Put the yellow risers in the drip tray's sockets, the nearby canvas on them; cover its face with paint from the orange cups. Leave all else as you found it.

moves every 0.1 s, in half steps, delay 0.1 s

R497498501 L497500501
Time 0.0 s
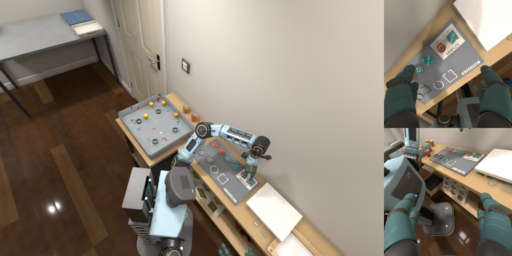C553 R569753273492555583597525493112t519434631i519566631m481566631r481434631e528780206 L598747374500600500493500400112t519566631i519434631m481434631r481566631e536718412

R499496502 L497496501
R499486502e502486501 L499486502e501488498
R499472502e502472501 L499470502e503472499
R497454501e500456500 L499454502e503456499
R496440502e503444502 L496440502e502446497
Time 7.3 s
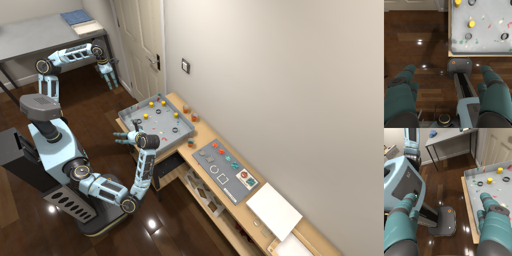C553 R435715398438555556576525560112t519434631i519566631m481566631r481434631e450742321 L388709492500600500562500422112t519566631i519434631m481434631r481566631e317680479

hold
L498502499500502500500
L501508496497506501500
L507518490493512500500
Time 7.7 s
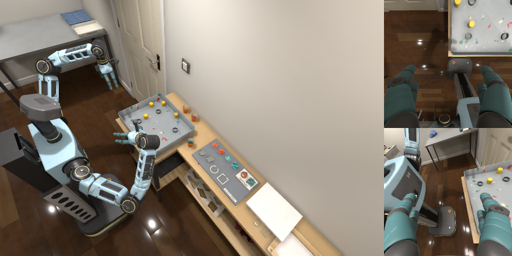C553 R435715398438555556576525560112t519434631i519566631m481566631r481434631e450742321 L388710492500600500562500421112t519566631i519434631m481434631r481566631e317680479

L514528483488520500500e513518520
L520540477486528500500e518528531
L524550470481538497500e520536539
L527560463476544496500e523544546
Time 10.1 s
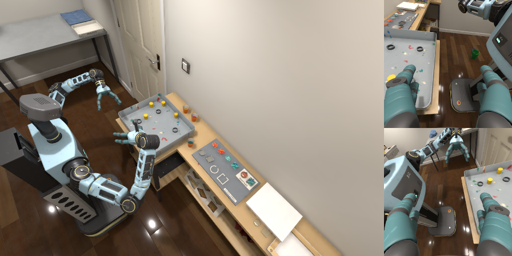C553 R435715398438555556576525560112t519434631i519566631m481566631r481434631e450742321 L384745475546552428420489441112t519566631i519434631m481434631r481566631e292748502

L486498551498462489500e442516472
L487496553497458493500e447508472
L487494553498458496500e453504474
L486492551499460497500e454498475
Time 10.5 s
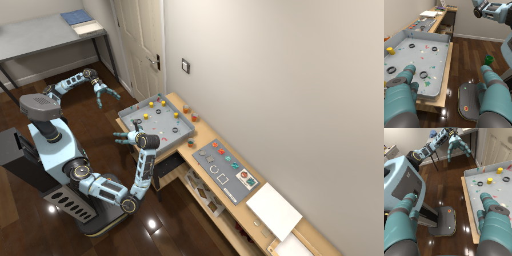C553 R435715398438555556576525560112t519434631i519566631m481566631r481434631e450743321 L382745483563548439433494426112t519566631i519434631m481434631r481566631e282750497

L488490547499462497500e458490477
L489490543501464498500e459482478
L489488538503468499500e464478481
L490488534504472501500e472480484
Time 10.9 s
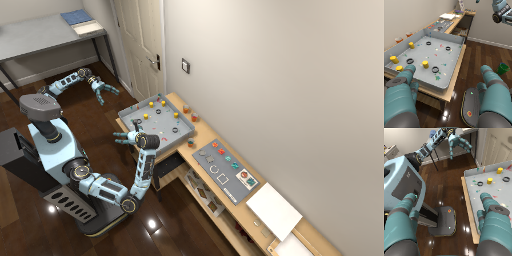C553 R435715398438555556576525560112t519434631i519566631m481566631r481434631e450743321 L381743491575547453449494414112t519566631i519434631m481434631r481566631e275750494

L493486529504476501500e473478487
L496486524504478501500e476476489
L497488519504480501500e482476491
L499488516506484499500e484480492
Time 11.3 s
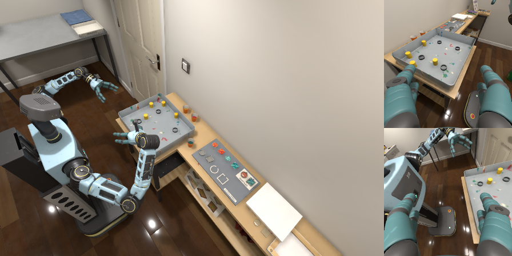C553 R435715398438555556576525560112t519434631i519566631m481566631r481434631e450743321 L380741496580548464461496408112t519566631i519434631m481434631r481566631e271746491

L500488512506486499500e490484493
L499490509506488499500e493484496
L500490507e491484496
L499492504503492499500e497486498
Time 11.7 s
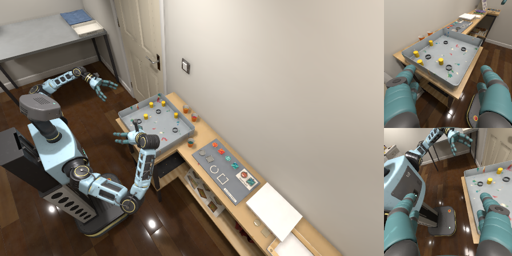C553 R435715398438555556576525560112t519434631i519566631m481566631r481434631e450742321 L380740499583548472469499405112t519566631i519434631m481434631r481566631e269744490

Le500492500
L502494501
hold
hold
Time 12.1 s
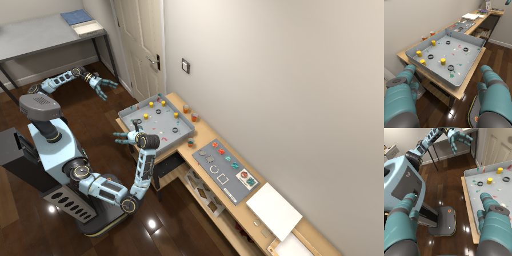C553 R435715398438555556576525560112t519434631i519566631m481566631r481434631e450742321 L380739500584549475471500404112t519566631i519434631m481434631r481566631e268742490

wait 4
L496498495
hold
hold
hold
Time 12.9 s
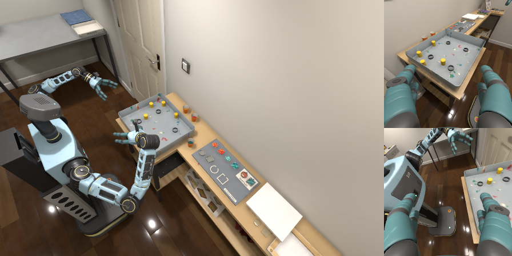C553 R435715398438555556576525560112t519434631i519566631m481566631r481434631e450742321 L380739499584549475471500404112t519566631i519434631m481434631r481566631e268742490

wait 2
R500502500502500497500
R508508503504504491500
R519518508509506479500
R532528514514510468500
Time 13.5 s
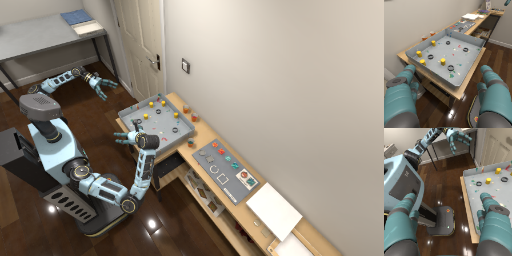C553 R436716399440556558577522559112t519434631i519566631m481566631r481434631e450742321 L380739499584549475471500404112t519566631i519434631m481434631r481566631e268742490

R547540516519512453500
R563548517520514437500
R578554516522512419500
R596554510518510399500
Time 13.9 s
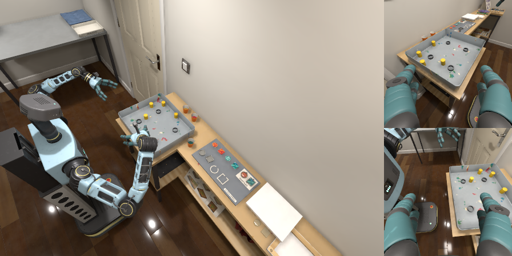C553 R444722402459563567583495555112t519434631i519566631m481566631r481434631e448743317 L380739499584549475471500404112t519566631i519434631m481434631r481566631e268742490

R610550503514506380500
R621540491504500359500e469494446
R626524480490492340500e465488444
R623500469472482324500e464484445
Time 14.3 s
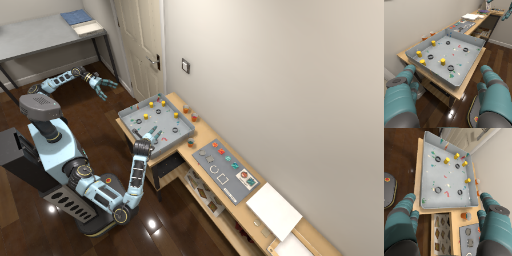C553 R460730403498569572569449551112t519434631i519566631m481566631r481434631e444743309 L380739499584549475471500404112t519566631i519434631m481434631r481566631e268742490

R610470464451472308500e461472446
R585438469430464296500e459462449
R552404491420460290500e463454454
R514370533439458297500e473466468 Le501494498
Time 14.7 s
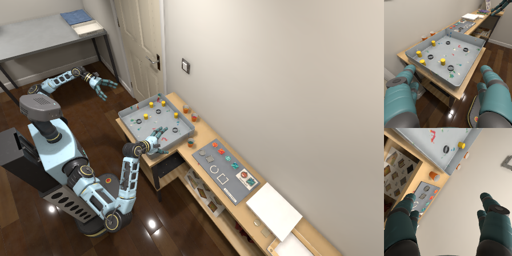C553 R481726398561550562481433572112t519434631i519566631m481566631r481434631e438740301 L380739499584549475471500404112t519566631i519434631m481434631r481566631e268742490

R480354571473450319500e484490485
R445356588498438343500e494510494 Le501498498
R412376586507430358500e498522499
R381408572507426366500e501534503
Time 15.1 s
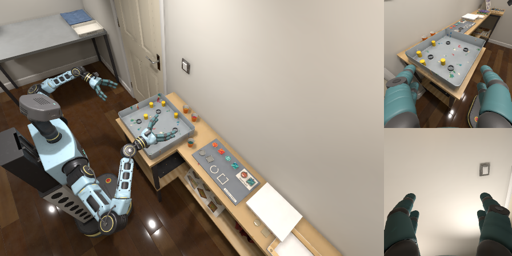C553 R479703408565495575424495565112t519434631i519566631m481566631r481434631e435736297 L380739499584549475471500404112t519566631i519434631m481434631r481566631e268742490

R356452556500426369500e499538502 Le500496500
R341500539493426369500
R335550521484426372500
R341596501477428375500e491536499
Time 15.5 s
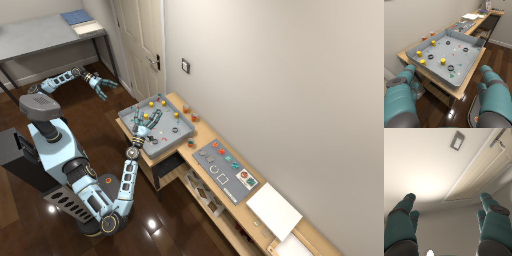C553 R457694418516465593423554533112t519434631i519566631m481566631r481434631e434740297 L380739499584549475471500404112t519566631i519434631m481434631r481566631e268742490

R367624480472438360500
R414630463478462333500
R470618454489482313500e489528495
R519600453499494308500e491524496
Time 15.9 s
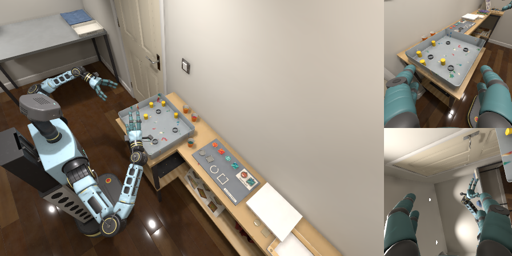C553 R437709417471482594469595508112t519434631i519566631m481566631r481434631e433746296 L380739499584549475471500404112t519566631i519434631m481434631r481566631e268742490

R551588452501498316500e491516496
R571578451497498333500e492512497
R579572449492498351500e491512496
R582564448486496371500
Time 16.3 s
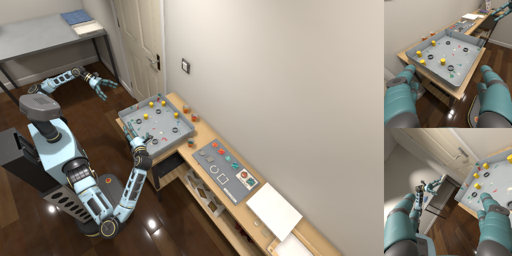C553 R443727409470520593571570508112t519434631i519566631m481566631r481434631e431750296 L380739499584549475471500404112t519566631i519434631m481434631r481566631e268742490

R579554449481496390500
R571544453480498410500
R559534457482498429500
R546524466485498447500
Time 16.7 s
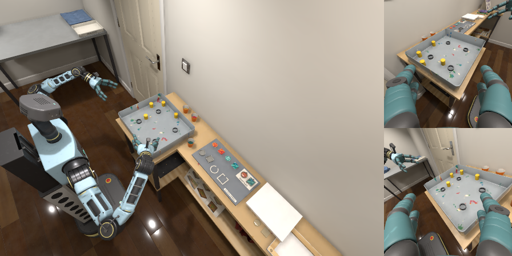C553 R456736401487541590598519506112t519434631i519566631m481566631r481434631e430752295 L380739499584549475471500404112t519566631i519434631m481434631r481566631e268742490

R531514475489498466500
R517508485493500481500
hold
hold
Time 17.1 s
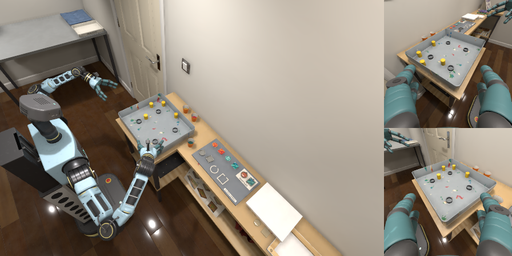C553 R461739397494548588600501506112t519434631i519566631m481566631r481434631e429753295 L380739499584549475471500404112t519566631i519434631m481434631r481566631e268742490

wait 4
R497498498
hold
hold
hold
R498510496t500503500i500497500m500497500r500503500 L498510499t500497500i500504500m500504500r500496500
R498520496t500512500i500488500m500488500r500512500 L497520498501498498500t500488500i500512500m500512500r500488500
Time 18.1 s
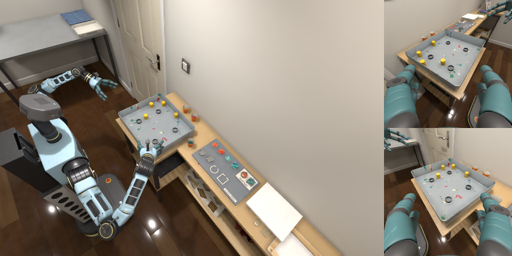C553 R461739397495548587600500506112t519434631i519566631m481566631r481434631e429753295 L380739499584549475471500404112t519566631i519434631m481434631r481566631e268742490

R498520496 L497520498t500488500i500512500m500512500r500488500
Rt500511500i500489500m500489500r500511500 Lt500489500i500511500m500511500r500489500
Rt500511500i500489500m500489500r500511500 Lt500489500i500511500m500511500r500489500
Rt500511500i500489500m500489500r500511500 L498502499t500489500i500511500m500511500r500489500
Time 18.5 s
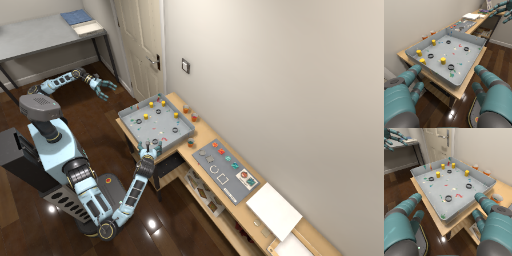C553 R461741397495548587600500506093t519446631i519555631m481555631r481445631e428756295 L380741499584548475472500404092t519554631i519445631m481445631r481555631e267743489

R498500499t500511500i500489500m500489500r500511500 Lt500489500i500511500m500511500r500489500
Rt500511500i500490500m500489500r500510500 Lt500489500i500511500m500511500r500489500
Rt500511500i500489500m500489500r500511500 Lt500489500i500511500m500511500r500489500
Rt500511500i500489500m500489500r500511500 Lt500489500i500511500m500511500r500489500
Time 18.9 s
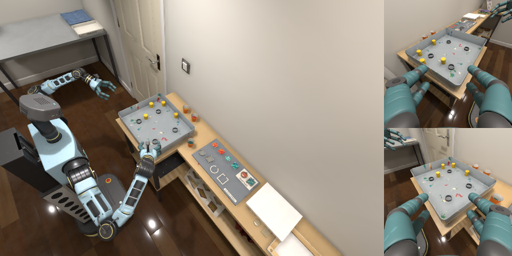C553 R461742397495548587600500506071t519457631i519544632m481544631r481456632e428756295 L380742499584548476472500404071t519543631i519456631m481456631r481544631e267744488

Rt500505500i500490500m500490500r500510500 Lt500495500i500510500m500510500r500490500
Rt500504500i500495500m500495500r500505500 Lt500496500i500505500m500505500r500495500
Rt500503499i500497499m500497499r500503499 Lt500497499i500503499m500503499r500497499
Rt500502500i500498500m500498500r500502500 Lt500498500i500502500m500502500r500498500 B503501500
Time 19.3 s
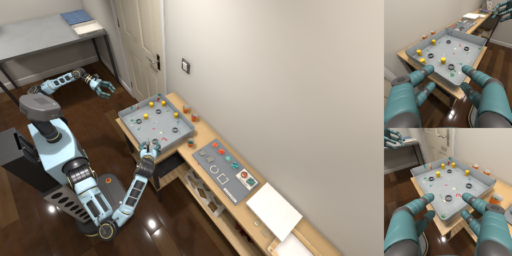C553 R461742397495548587600500506049t519468631i519533632m481533632r481467632e428756295 L380742499584548476472500404048t519532631i519467632m481467632r481533632e267744488

Rt500505499i500491498m500491498r500509498 B513503501
Rt500500501i500499500m500499500r500501500 Li500501500m500501500r500499500 B527506502
Rt500499500 B539510502
Rt500498500 B545511503
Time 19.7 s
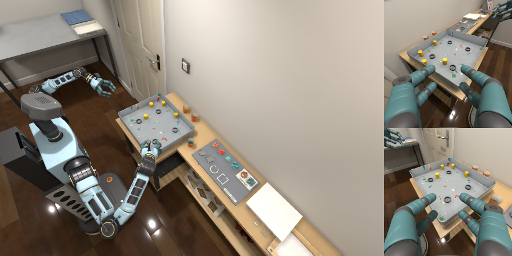C553 R463741400495548588600500506039t519472631i519527631m481527631r481473631e432756300 L382741502585548476472501404044t519530631i519470631m481470631r481530631e270743493

B543511503
B534508502
B518505501
hold
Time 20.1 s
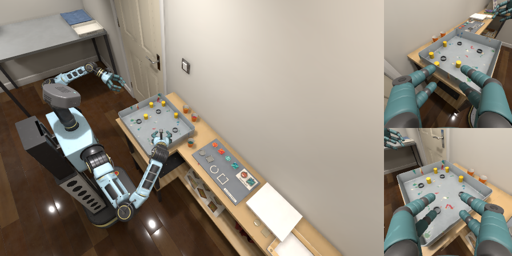C553 R476742418494549587600500507044t519470631i519530631m481530631r481470631e443756315 L394742520584548476473500404044t519530631i519470631m481470631r481530631e280744507

hold
R496498495500500500500
hold
hold
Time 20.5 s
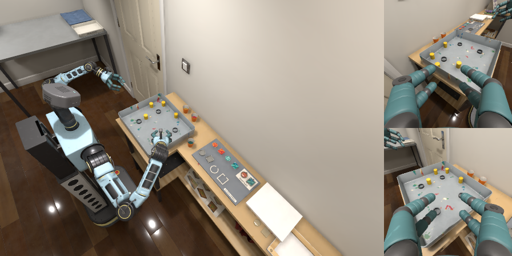C553 R475741417494548587600500507044t519470631i519530631m481530631r481470631e444756316 L393741519585548477473501404044t519530631i519470631m481470631r481530631e281744507

hold
L497498498500500500500
hold
hold
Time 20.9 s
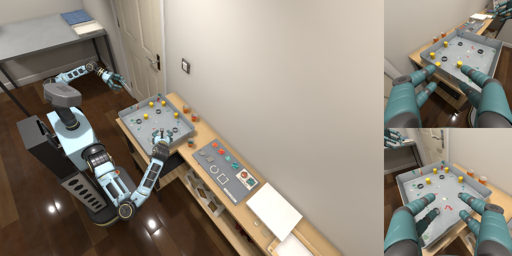C553 R476742418494549587600500507044t519470631i519530631m481530631r481470631e444756316 L394742520584548476473500404044t519530631i519470631m481470631r481530631e281743508

hold
hold
Le503512502
Le509526504
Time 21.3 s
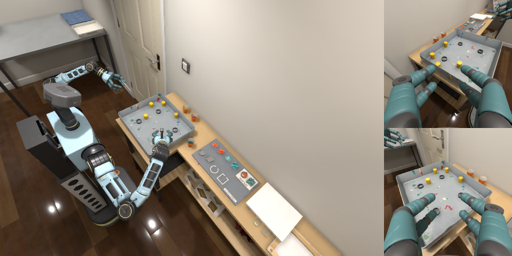C553 R476742418494549587600500507044t519470631i519530631m481530631r481470631e444756316 L394742520584548476473500404044t519530631i519470631m481470631r481530631e281743508

Le516538505
Le522546507
Le526552508
Le533560508
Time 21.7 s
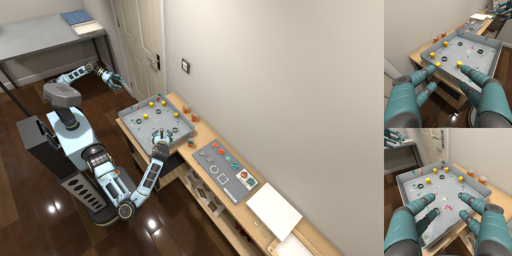C553 R476742418494549587600500507044t519470631i519530631m481530631r481470631e444756316 L394742520584548477473500404044t519530631i519470631m481470631r481530631e283748508

Le541566507
Le552574508
Le565580507
Le579584504
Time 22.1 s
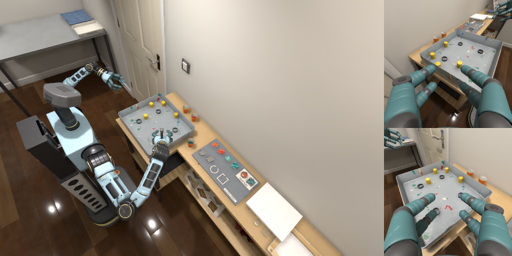C553 R476742418494549587600500507044t519470631i519530631m481530631r481470631e444756316 L394742520584548477473500404044t519530631i519470631m481470631r481530631e289758509

Le577574500
hold
hold
hold
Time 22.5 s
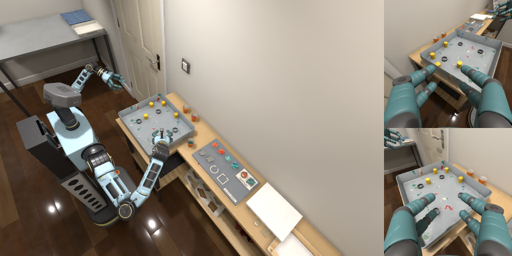C553 R476742418494549587600500507044t519470631i519530631m481530631r481470631e444756316 L394742520585548476473500404044t519530631i519470631m481470631r481530631e300770510

hold
hold
hold
Re503512507
Re507530519
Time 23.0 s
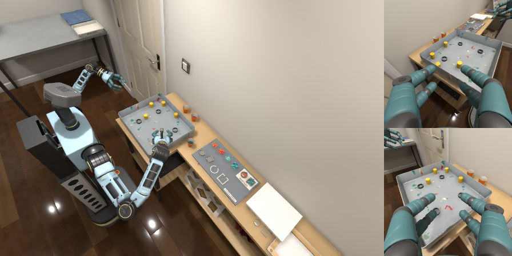C553 R476742418494549587600500507044t519470631i519530631m481530631r481470631e444756316 L394742520584548476473500404044t519530631i519470631m481470631r481530631e301771510

Re511548534
Re514558548
Re513556549
hold
